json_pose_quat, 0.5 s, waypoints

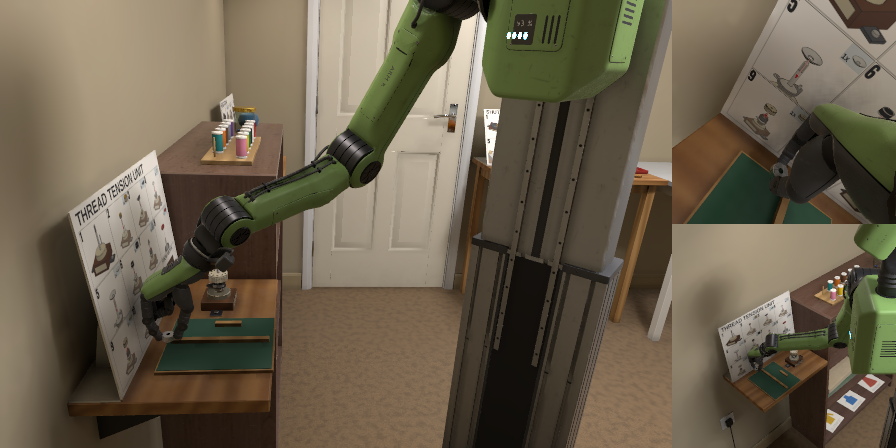R 483 -411 49, 0 -1 -100, 78 -62 1, 6, tips 16 31 124, 16 61 126, 7 45 62, -10 43 56. Base. Camera 849 270 516, -72 -61 -34, -66 75 4
{"arm": {"position": [0.483, -0.411, 0.049], "rotation": [0.004, 0.900, 0.436, -0.001], "gripper": 0.006, "thumb": [0.016, 0.031, 0.124], "index": [0.016, 0.061, 0.126], "middle": [0.007, 0.045, 0.062], "ring": [-0.010, 0.043, 0.056]}, "base": [0.000, 0.000, 0.000]}

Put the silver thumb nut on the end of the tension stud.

{"arm": {"position": [0.358, -0.481, 0.112], "rotation": [0.049, 0.904, 0.423, 0.044], "gripper": 0.000, "thumb": [0.016, 0.045, 0.120], "index": [0.018, 0.046, 0.121]}}
